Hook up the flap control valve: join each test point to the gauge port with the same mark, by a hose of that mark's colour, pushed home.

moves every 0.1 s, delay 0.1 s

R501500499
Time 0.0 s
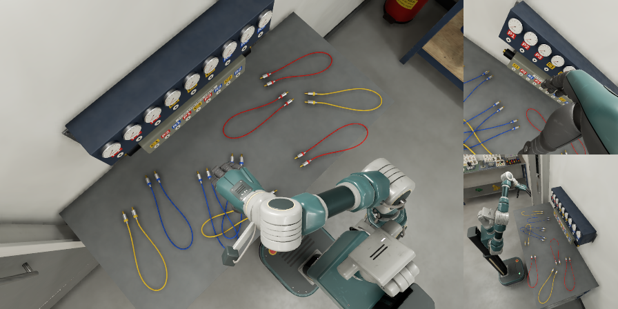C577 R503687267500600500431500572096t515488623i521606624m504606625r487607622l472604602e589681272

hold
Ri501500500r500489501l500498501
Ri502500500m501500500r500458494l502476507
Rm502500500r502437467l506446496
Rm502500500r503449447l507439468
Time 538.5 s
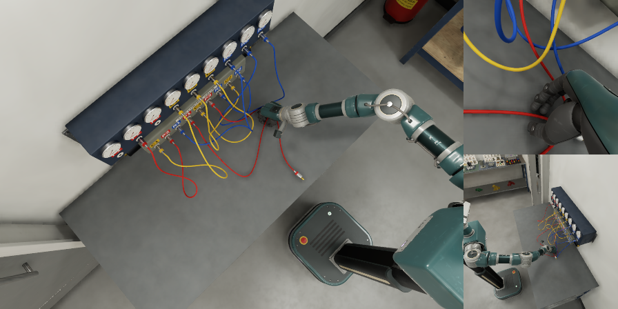C577 R539827359493599492422500562015t515528625i524557626m507560625r490541567l478539559e625728338

Rt500509499i500495500m500495500
Rt500509499i500495500m500496500
Rt500508499i500494499m500496501
Rt500508500m500496501
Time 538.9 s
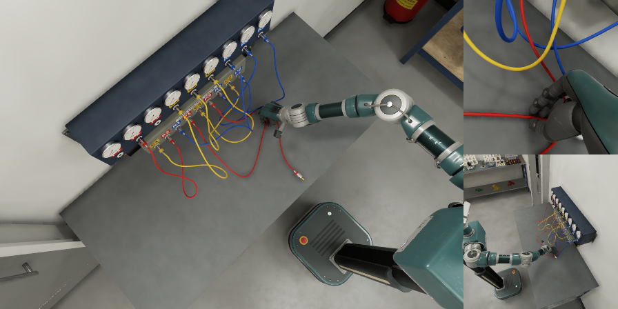C577 R539827359494599492422500562004t515533625i524550626m507554625r490541567l478539559e625727338

Rt500508499m500496500
Rt500510499m500495500
Rt500512498m500495500
hold
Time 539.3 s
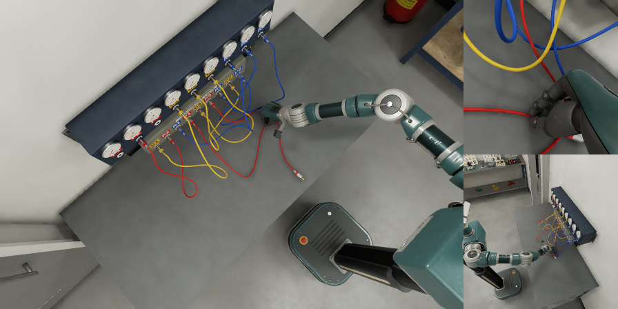C577 R539827359493599492422500562000t515535626i524547625m507550625r490541567l478539559e625727338

Rt500512497i499498499m499498499r500500499
Rt502522492i497493497m499493496r500500497l501500498
Rt503532486i495489495m498488493
Rt504534484i495488494m498486492r500500497l501501497
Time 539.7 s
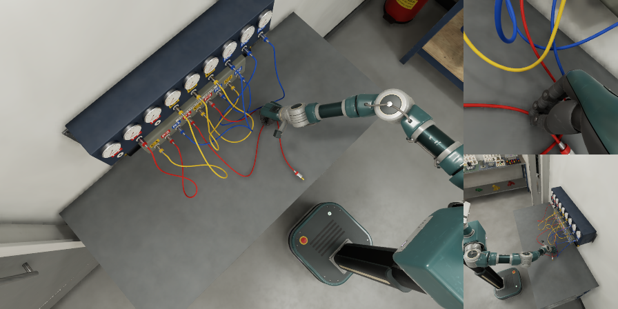C577 R539827359493599492422500562000t514539626i523546624m507549625r490541565l479539558e625727338

Ri497486493r500500497
Rr500500497l501500498
R503505496r500500497l500500498
R503500496r500500497l500500498
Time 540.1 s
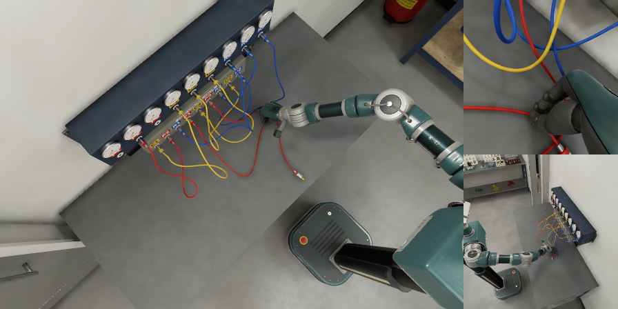C577 R539827359493599492422499562000t514539626i522545624m506549625r490540562l479540555e626728338

R502492489l500500498
R500480478r500501497l500501498
R497472468l500501498
R495474461r500501498l500501498
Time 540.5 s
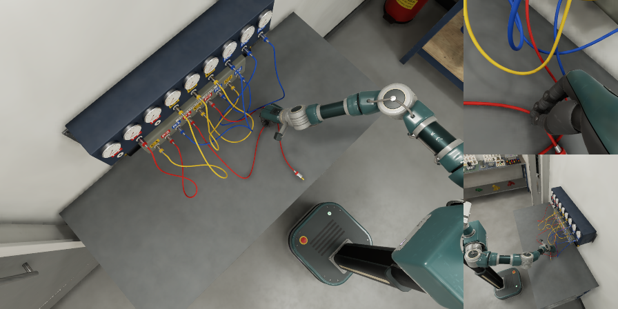C577 R539822354493599492422500562000t513540625i521545624m506549625r490541558l479541553e628725340

R496485466r500501498
R498493481l500501499
Rt505530486i498490495m498488493r500501499
Rt504523491i499494497m499491495r499501499
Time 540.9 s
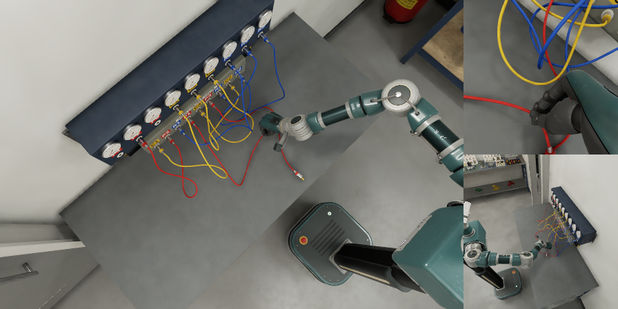C577 R537817344494599492422500562000t514540625i521545624m507549625r490542556l478542551e629721341

R500500499t503517494i500496498m499493497
hold
Rm498493497
hold
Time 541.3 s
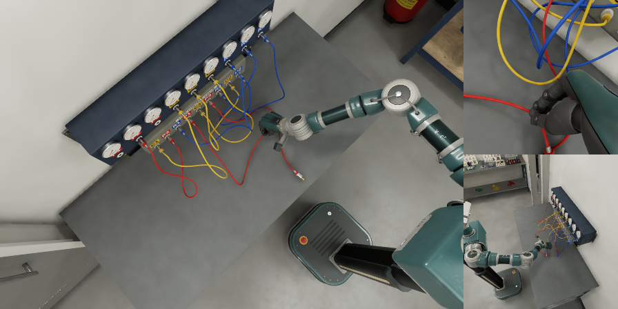C577 R537817344494599492422500562000t514539626i523545624m507549625r489543556l478542551e628721341

hold
R499496482
R496493465
R494492453t502519493i498495498m499493496
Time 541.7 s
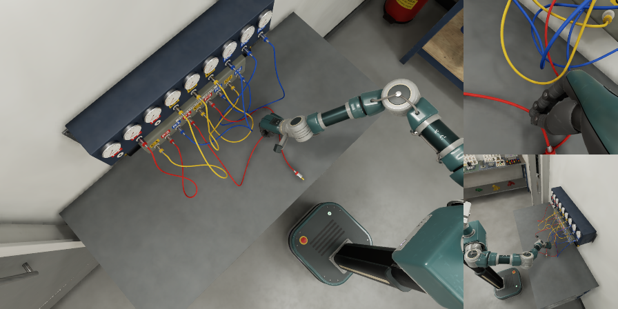C577 R537816341494599492422500562000t514539625i523545624m507549625r489543556l478542551e628721341

R494494453t502518494
R495497454i499495498
R494499455m499493497
R494501455
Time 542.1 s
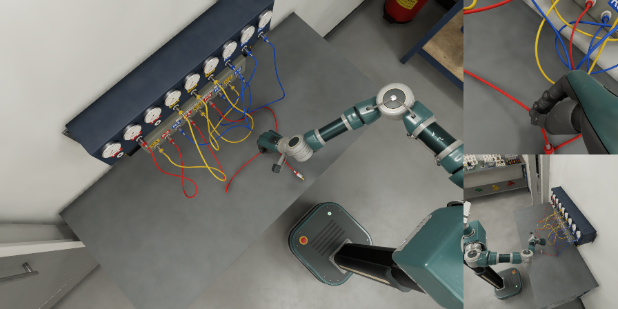C577 R535814323494599492422500562000t514540626i523545624m507549625r489543556l478542551e625722339

R494502454
R495504454
R495507455
R494510456
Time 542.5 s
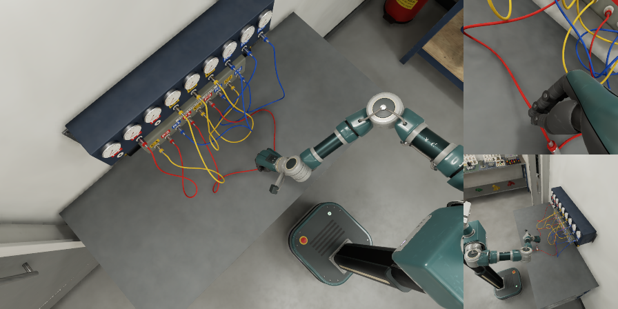C577 R533815305494599492422500562000t514540626i524545624m506549626r489543556l478542551e618726333

R494514458
R495517464
R497520471
R498519481
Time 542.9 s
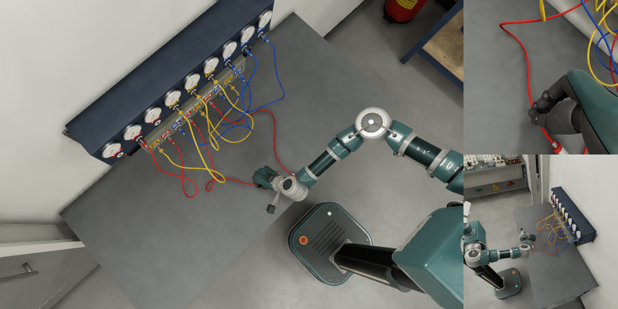C577 R530821290494599492422500562000t514540625i524545624m506549626r489543556l478542551e612732325

R500517490
R500510496
hold
Rt503519493m499492496
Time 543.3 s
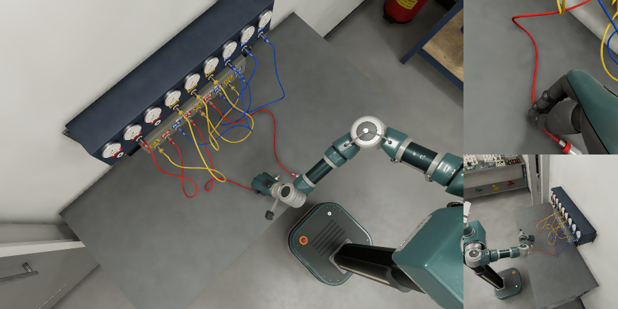C577 R530827286494599492422500562000t514540625i524545624m506549626r489543556l478542551e610737319

R501501499t503520492i497494497
Rt503522491m499491495
Rt503518493i498497499m499494496r500500501l500499501
Rt502503497i501508502m500506499r500499504l501498502
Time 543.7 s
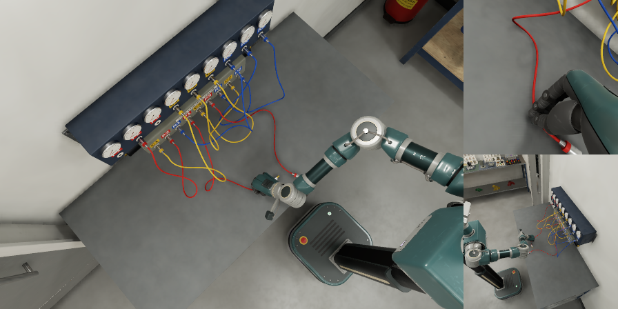C577 R530827286494599492422500562000t514540625i523545624m506549626r489543556l478542551e610737319

Rt501485500i502522503m500521501r501498508l501499505
Rt501478500i501527501m501519500r500499505l501499505
Rt501478500i500518499m500522500
Rt500489499i499514498m500517499r500500502
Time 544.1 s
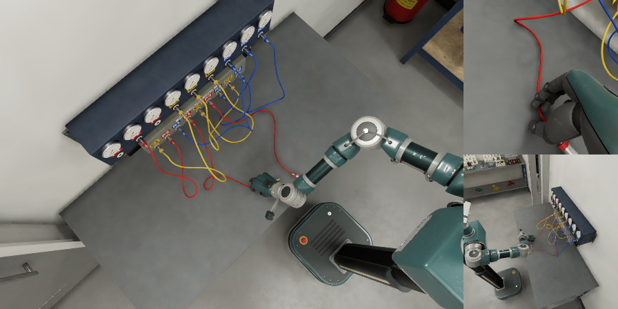C577 R530827286494599492422500562026t515526625i525566626m506567625r490541562l479540556e610737319

Rt500497500i499506500m500513500l500500502
Ri500503500r500500502
Rr500500502l500500502
Rm500500501
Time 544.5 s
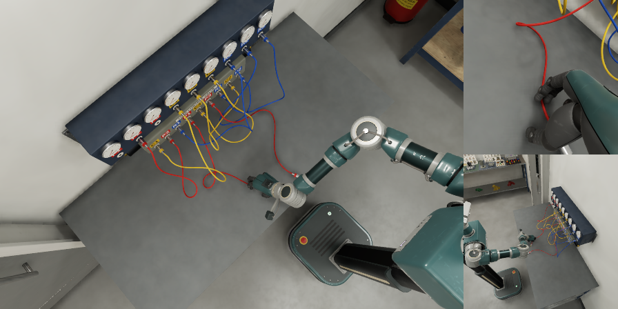C577 R530827286494599492422500562043t515519625i524575625m506581624r490541564l478540558e610737319

R500499501m500498501
R501498505m500497501r500499501l500499501
R502496511m500496501
R503493517m500496500l501499501
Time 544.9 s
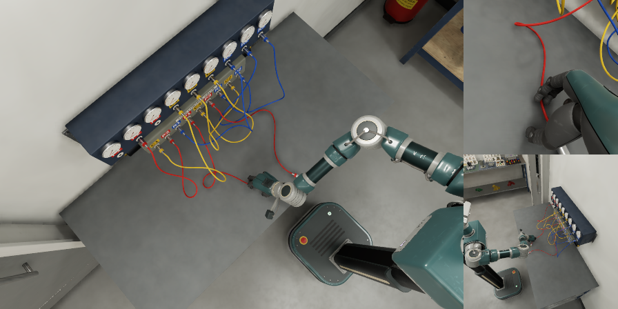C577 R530826287494599492422500562042t515519625i524574625m506579625r490540566l478539559e610737320

R503488520m500496500l501500500
R503481518
R502475514
R502471509
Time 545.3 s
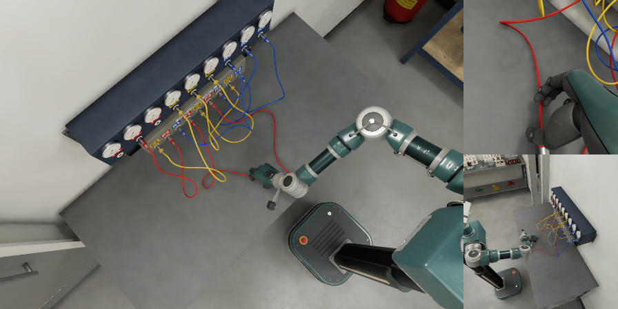C577 R531821295493599492422500562040t515519625i524574625m506575626r490540566l479539560e613733325

R501476505
R501487501
hold
hold
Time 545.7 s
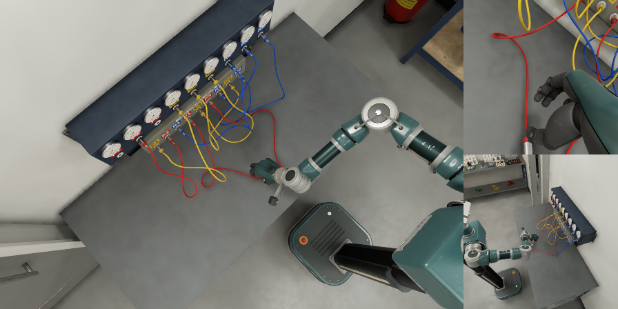C577 R532813297494599492422500562040t515519625i524574625m506575626r490540566l479539560e614727330

hold
hold
R501499499500507500500t500506500i500495500m500494500
R503498500500515500500
R504498500500523500500i500495500m500494500
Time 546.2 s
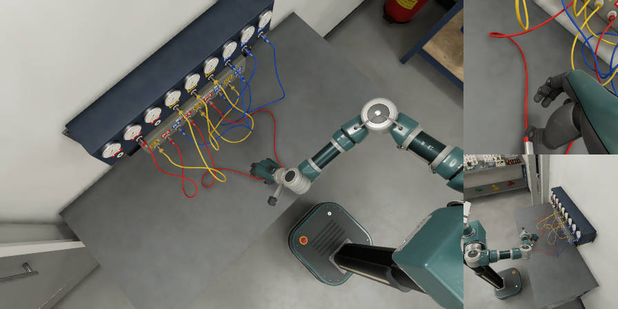C577 R532813297493599492425500567035t515522625i524572625m506572626r490540566l479539560e614727329

R504498500500529500500t500504499i499498500m500498499
R504498499500532500500t501513497i499494499m500494498r500501498l500500498
R504498499501532500500t500504499i499498500m500497499r500500499l500500499
R503498499501532500500t501510498i500495499m500494499r500500498l500500498e492521478
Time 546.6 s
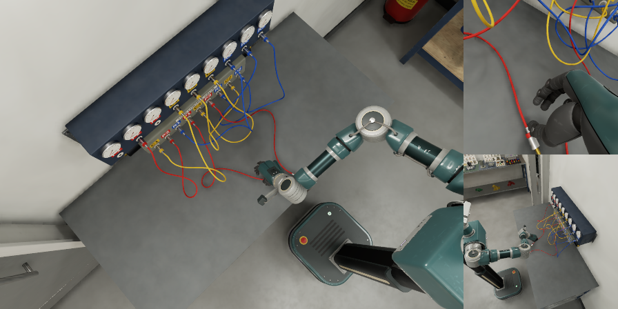C577 R533813298490599495457501590019t516531623i523566625m506566624r490540565l479539559e611731324

R503498499501532500500t499494501i501502500m500503501r500500501l500500501e497530475
R504498500500532500500
R504498500500532500500i500503501m500504501
R503498500500532500500
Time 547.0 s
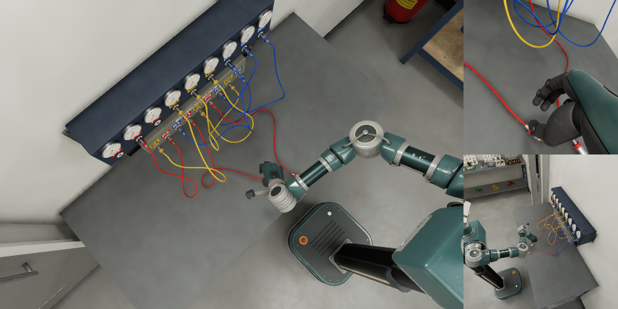C577 R534812298489599499500501600023t515528624i524567625m506567625r490540566l479539559e609740315

R504498499500532499500e488509474
R504497499501529499500
R504498499501525500500
R503498500501520500500e489494486
